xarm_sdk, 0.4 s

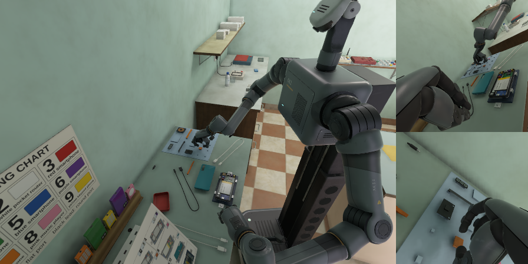R 478 -273 856, -1 -1 -100, 87 -49 0, 11, tips 17 27 107, 26 65 109, 6 44 75, -13 40 67. L 408 284 981, 7 -43 -90, -34 84 -43, 0, tips 16 -41 123, 24 -52 125, 6 -51 124, -13 -52 121. Base. Camera 530 687 1687, -3 -80 -60, -100 6 -3
right.set_servo_cartesian([478.3, -272.7, 856.0, -179.8, 0.7, 60.4])
right.set_gripper_position(100)
right.move_thumb(16.7, 27.0, 107.4)
right.move_index(25.6, 65.5, 109.3)
right.move_middle(5.6, 44.0, 74.7)
right.move_ring(-13.1, 40.5, 66.7)
left.set_servo_cartesian([407.9, 283.8, 980.8, -154.5, -4.8, -160.3])
left.set_gripper_position(0)
left.move_thumb(16.2, -41.3, 123.2)
left.move_index(23.9, -52.2, 124.9)
left.move_middle(5.6, -50.6, 124.4)
left.move_ring(-13.0, -51.6, 121.1)
base.move(0.0, 0.0, 0.0)

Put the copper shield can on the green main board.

right.set_servo_cartesian([482.8, -283.2, 846.3, -179.9, 0.5, 60.5])
right.set_gripper_position(101)
right.move_thumb(16.8, 26.8, 107.5)
right.move_index(25.4, 65.6, 109.3)
right.move_middle(5.6, 44.0, 74.8)
right.move_ring(-13.2, 40.4, 66.8)
left.set_servo_cartesian([407.9, 284.1, 980.8, -154.6, -4.7, -160.2])
left.set_gripper_position(2)
left.move_thumb(16.4, -44.0, 122.4)
left.move_index(23.9, -50.0, 123.7)
left.move_middle(5.6, -49.8, 124.1)
left.move_ring(-13.5, -51.8, 121.1)
base.move(-0.1, 0.0, 0.0)
